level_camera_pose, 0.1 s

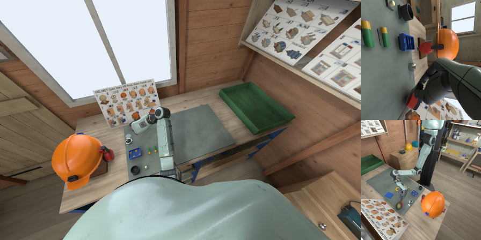R -287 684 470, -46 72 52, -75 0 -66, 3, tips 20 40 148, 22 72 150, 8 53 82, -13 50 73. Base. Head -36 52. Camera 780, 0 78 62, 100 0 0
R428671368454572552425500434003t500500500i500500500m500500500r500500500 B500500500 E500500

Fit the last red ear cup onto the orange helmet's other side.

R426666370450566556425500434000t500504499i500496499 E501500
